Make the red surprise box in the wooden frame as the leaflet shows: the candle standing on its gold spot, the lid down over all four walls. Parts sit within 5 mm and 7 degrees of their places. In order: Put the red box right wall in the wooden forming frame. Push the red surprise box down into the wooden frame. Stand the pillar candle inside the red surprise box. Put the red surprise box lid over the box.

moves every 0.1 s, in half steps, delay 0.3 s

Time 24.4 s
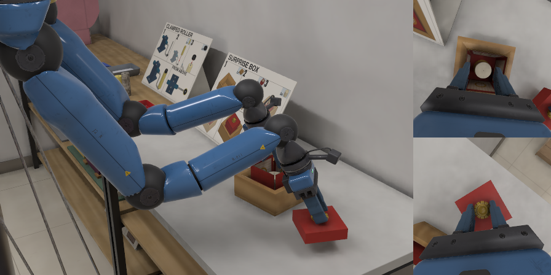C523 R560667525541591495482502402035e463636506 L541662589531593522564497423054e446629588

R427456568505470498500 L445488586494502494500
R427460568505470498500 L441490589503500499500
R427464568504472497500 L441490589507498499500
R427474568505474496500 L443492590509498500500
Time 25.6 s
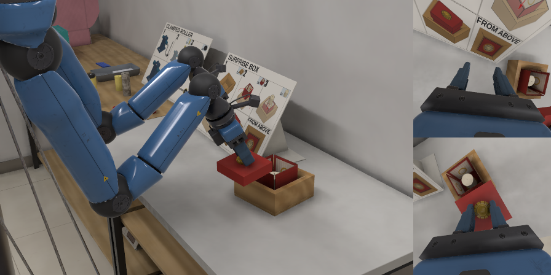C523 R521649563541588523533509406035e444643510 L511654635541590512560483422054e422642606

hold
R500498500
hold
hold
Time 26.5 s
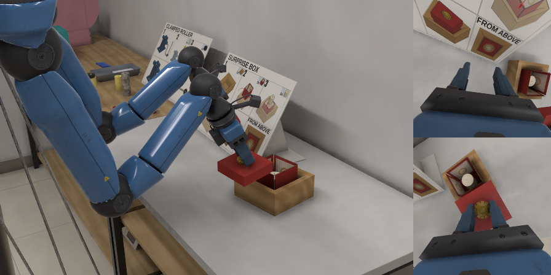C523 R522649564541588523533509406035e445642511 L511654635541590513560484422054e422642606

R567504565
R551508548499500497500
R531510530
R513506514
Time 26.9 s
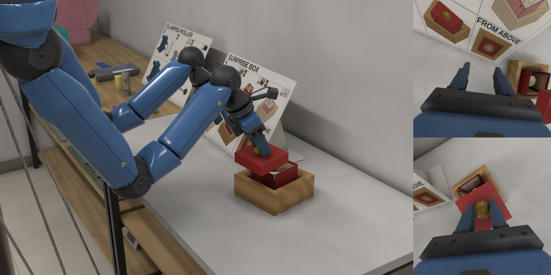C523 R535649576541589523533509406035e456636520 L511654635541590513560484422054e422642606

hold
hold
hold
hold
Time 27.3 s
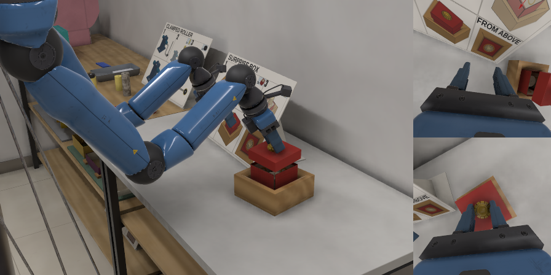C523 R543651584541588522533508406035e461631525 L511654635541590513560484422054e422642606

hold
hold
R498508499502498501500
R498518499
R499520497
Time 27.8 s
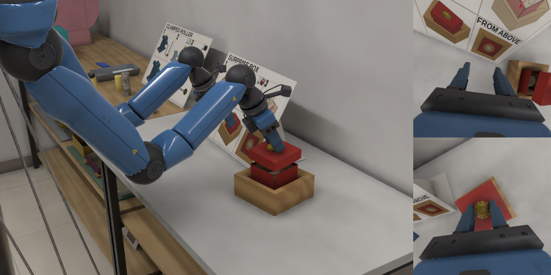C523 R543651584542588522533508406035e461631525 L511654635541590513560484422054e422642606

R498516499
R499510506
R501502512
R500500509497500501500
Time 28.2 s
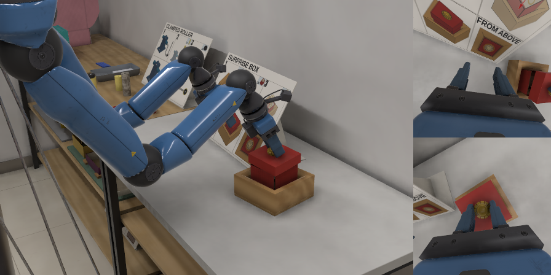C523 R543655583541588523534509406035e460632524 L511654635541590513560484422054e422642606

R500502504493500501500
R501504503490500502500
R500508504488500501500
R499512502491500500500
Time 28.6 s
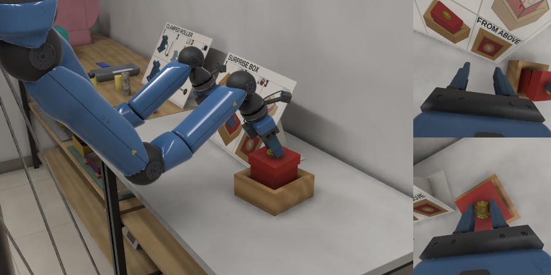C523 R543655585541589522533508406035e461631525 L511654635541590513560484422054e422642606

R498514499495500502500
R500508500497500501500
hold
hold
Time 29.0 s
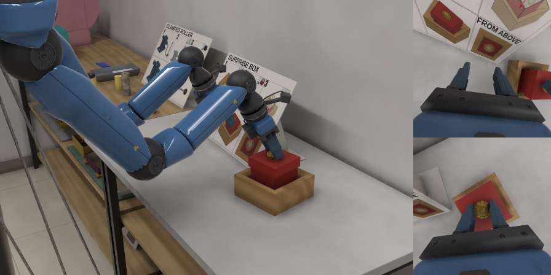C523 R543658586540591515533501406035e462630528 L511654635541590513560484422054e422642606

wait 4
R498508499
R499520497
R499520497
R500514500
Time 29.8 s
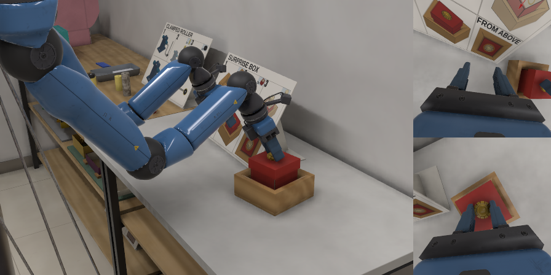C523 R543658586540591514533500406035e462629528 L511654635541590513560484422054e422642606

R500506500
R498500499
hold
hold
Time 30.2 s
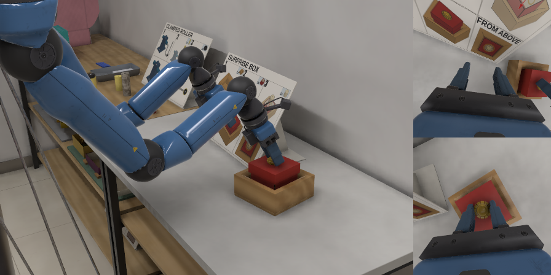C523 R543662585540591515533500406035e461630527 L511654635541590513560484422054e422642606

R500500500500500500521
hold
hold
hold
R500498500
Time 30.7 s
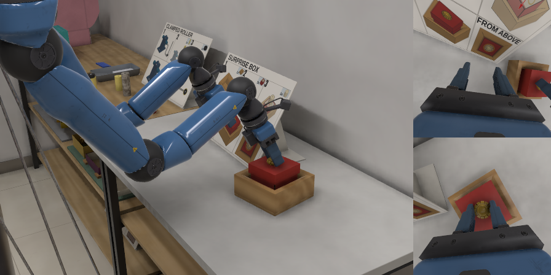C523 R543662585540591515533500406035e461630527 L511654635541590513560484422054e422642606

hold
R500496500
R496486498
R488474496
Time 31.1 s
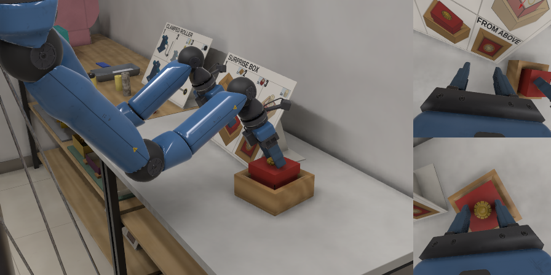C523 R543662585540591515533500406056e461630527 L511654635541590513560484422054e422642606

R466464487504500502500
R443460479507498504500
R423470470510496507500
R408486464513496509500
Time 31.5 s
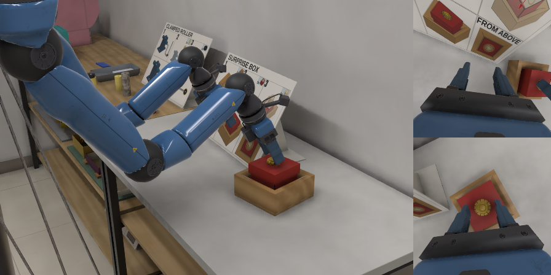C523 R541658585540591515533501406056e461630527 L511654635541590513560484422054e422642606

R403498461513498509500
R407504462511498508500
R429506471506498506500
R453504482503498504500
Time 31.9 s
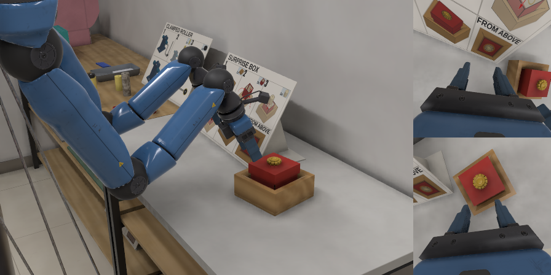C523 R521653577534591525535512407056e448640517 L511654635541590513560484422054e422642606

R475504491
hold
R500500500
hold
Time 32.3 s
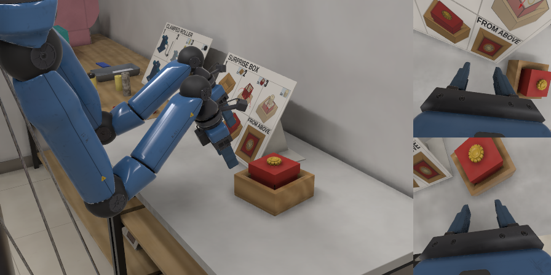C523 R510653572532591528536516408056e441643511 L511654635541590513560484422054e422642606

hold
hold
hold
hold
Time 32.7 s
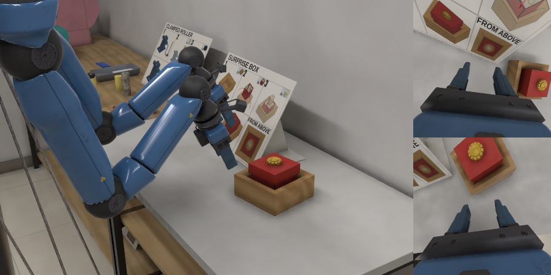C523 R509654572531591528536516408056e441643511 L511654635541590513560484422054e422642606

hold
hold
hold
hold
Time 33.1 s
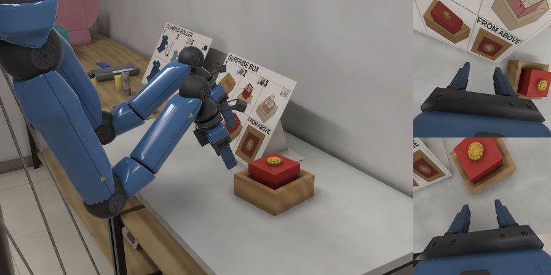C523 R509654572531591528536516408056e441643511 L511654635541590513560484422054e422642606

hold
hold
hold
hold
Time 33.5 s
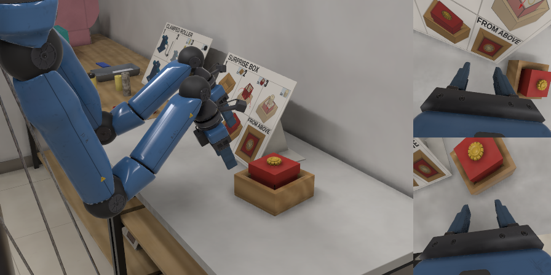C523 R509654572531591528536516408056e441643511 L511654635541590513560484422054e422642606

done
